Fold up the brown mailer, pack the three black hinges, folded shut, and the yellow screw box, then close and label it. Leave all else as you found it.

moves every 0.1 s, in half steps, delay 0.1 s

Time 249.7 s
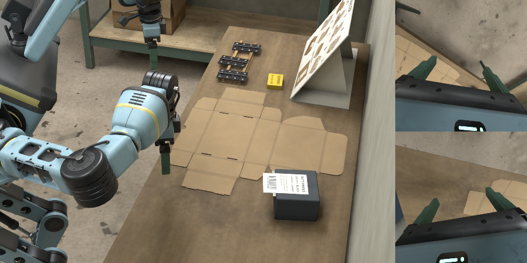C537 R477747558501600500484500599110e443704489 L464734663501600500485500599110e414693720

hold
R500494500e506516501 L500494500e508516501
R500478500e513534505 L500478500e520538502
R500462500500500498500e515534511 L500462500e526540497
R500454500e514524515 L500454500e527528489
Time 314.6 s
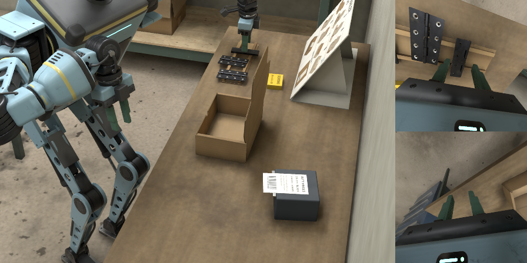C537 R448739582516598487562500578035e380708545 L543773749501600504525496597051e490709802

L498526498
L500514498
hold
hold
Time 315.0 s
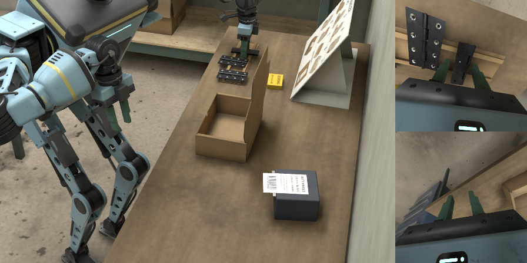C537 R448739582516598487562500578035e380708545 L543777748500600500525500597051e489710802

L500500500500500500471
hold
hold
hold
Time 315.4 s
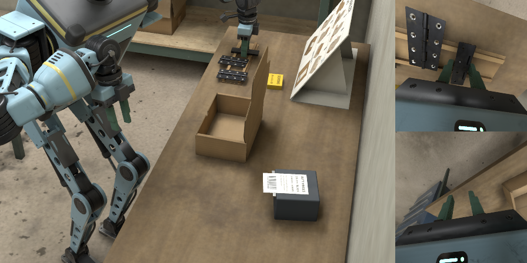C537 R448739582516598487562500578035e380708545 L543778748500600500525500597033e489710802

hold
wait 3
L499456494
L494412482498500500500
L481394454492502503500
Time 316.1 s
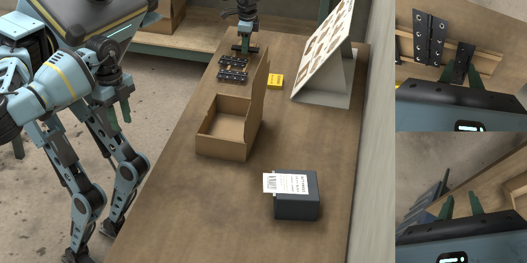C537 R449739582516598487562500578035e380708545 L543768746500600499525501597033e489709802

L470402425488504505500e527504487
L466424401490504503500e552506473
L465446389494502503500e569502461
L464468381
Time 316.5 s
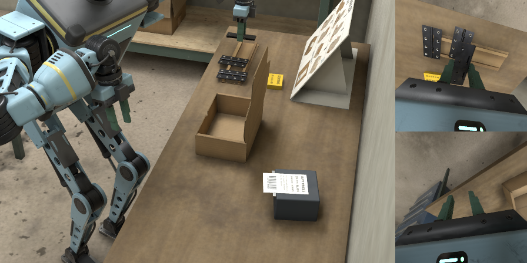C537 R448739582516598487562500578035e380708545 L536752730499600493527507596033e495710799

L464488375504500500500
L463498373506500497500
L466500375506500497500
L470500374506500499500
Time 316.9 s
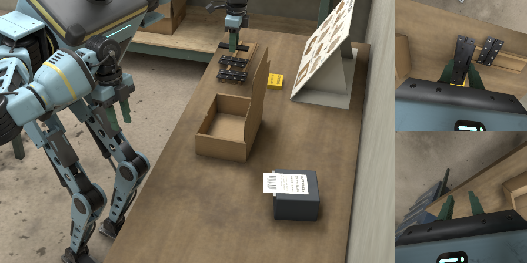C537 R448739582516598487562500578035e380708545 L528750703499600496527504596033e515708783

L473502372506500499500e581490363
L479502371e563488361
L485500371502500498500e547488367
L491502368
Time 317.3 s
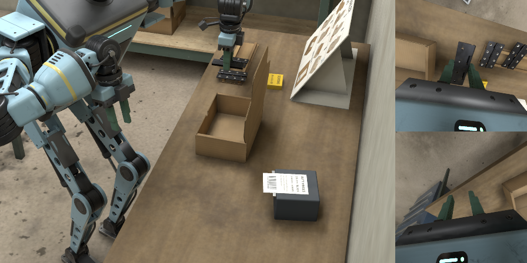C537 R449739582517598487562500578035e380708545 L523750672500600500527500596033e534706747

L493504368
L495504368
L497502368
L497502368e486494375
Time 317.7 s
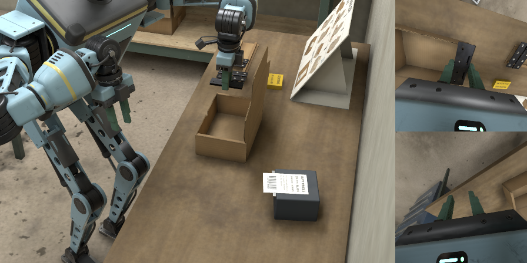C537 R448739582516598487562500578035e380708545 L521751643500600501527499596033e536706718

L497502368e476492380
L497502368498498498500e464492377
L498502378
L500500424
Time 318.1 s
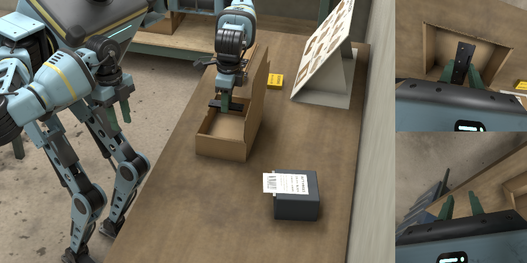C537 R449739582517598487562500578035e380708545 L520751618500600501526499597033e531705697

L501504474
hold
hold
hold
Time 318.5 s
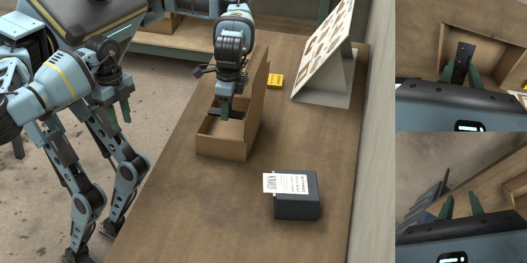C537 R449739582516598487562500578035e380708545 L519751612500600500526500597033e527704688

hold
L506542501500504500500
L510588501
L508608501
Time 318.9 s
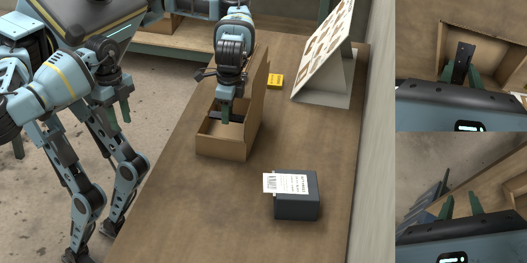C537 R448739582517598487562500578035e380708545 L520758612500600500528500596033e527706688

L504600500500502500500e498546500
L500578500e498532502
L498552500498500500511
L498528500
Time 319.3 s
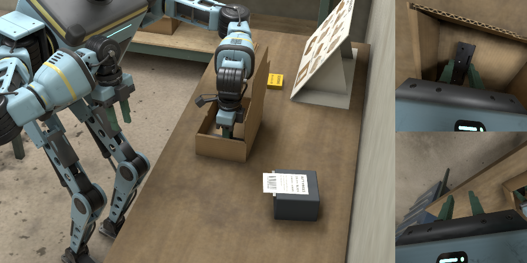C537 R448739582516598487562500578035e380708545 L521778612500600500528500596041e527718688

L500508500500500500500
hold
hold
hold
L500458500
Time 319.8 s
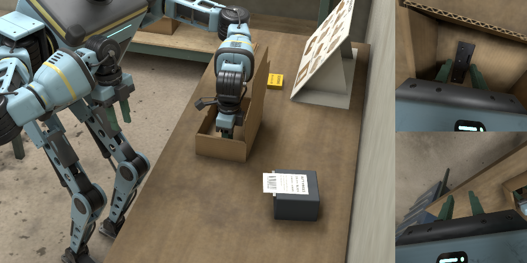C537 R448739582517598487562500578035e380708545 L521779612500600500528500596043e527718688

L500412500
L496388500e502440500
L495396511500500500510e505442510
L499418546
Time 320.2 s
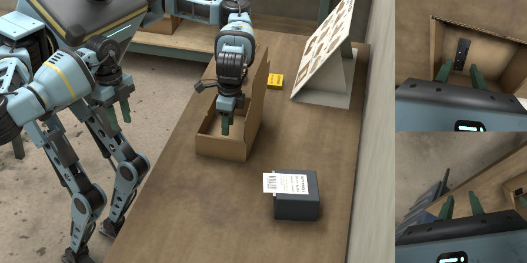C537 R448739582517598487562500578035e380708545 L520761612500600500528500596044e528711689

L501448588
L504472618
L505492632
L505500636e523504630
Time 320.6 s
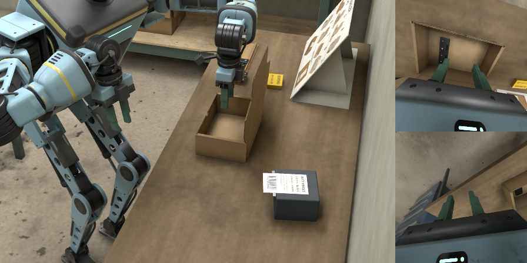C537 R448739582517598487562500578035e380709545 L521751632501600499528501596054e534705704

L503500636502498502500e511502634
L503500636e499502633
L505500636e487502636
L505504636498500502500e474510641
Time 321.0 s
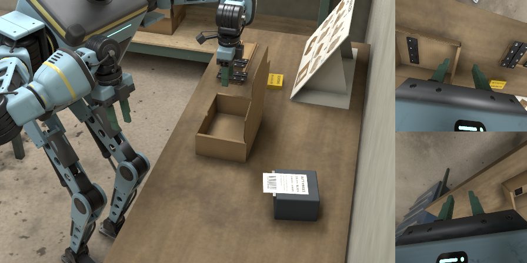C537 R448739582517598487562500578035e380708545 L522750661500600499528501596054e537705733

L509502632492500503500e455510653
L512502625484500506500
L520504617475500509500
L523510610467500511500
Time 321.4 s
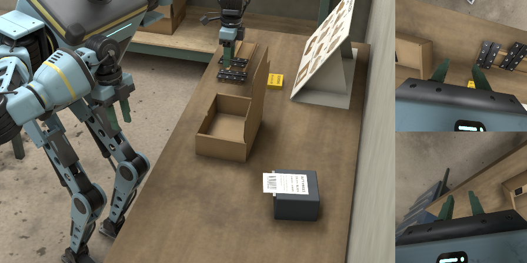C537 R448739582517598487562500578035e380708545 L525751688498599490528510596054e527707766

L526506604461498512500
L528510604459500512500e366502612
L529520608459502512500e370508587
L528534602463504510500e395512559
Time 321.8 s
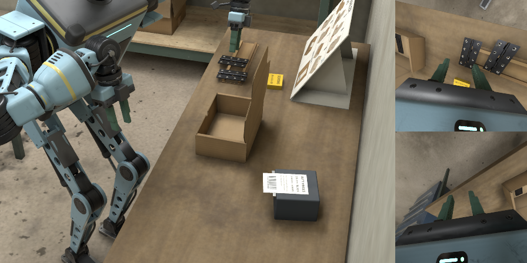C537 R448739582517598487562500578035e380708545 L531753711489592462525540588054e500708796

L523550590471506509500
L517562575478508506500
L514568561484508506500
L510562541490506503500
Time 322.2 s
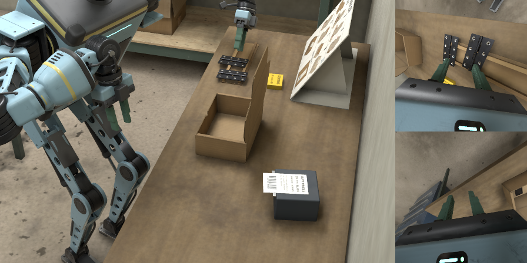C537 R448739582517598487562500578035e380708545 L535764730481581444526559576054e484710805

L504554518
L498536502
L498516498
hold
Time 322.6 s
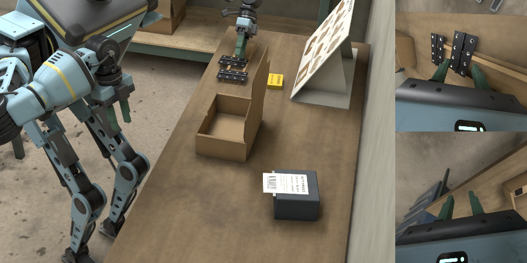C537 R448739582517598487562500578035e380708545 L536773734480579442527561574052e484711804

hold
L497506492
L497502488500498502500
L494500482
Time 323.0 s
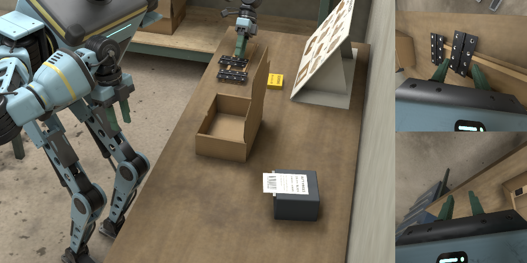C537 R448739582517598487562500578035e380708545 L536773734480579443527561575054e484710804

L492500477
L494492480
L497482486
L497474490e494506503
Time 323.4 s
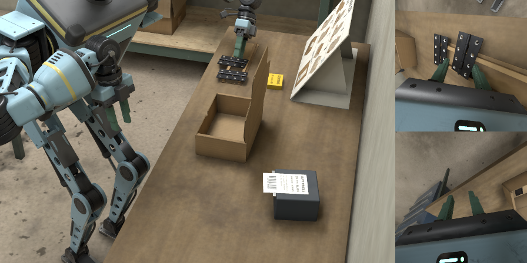C537 R448739582516598487562500578035e380708545 L535772730480579443526561575054e484710804

L495474488
L494478484510500495500
L494484478521500492500
L489492469529502491500
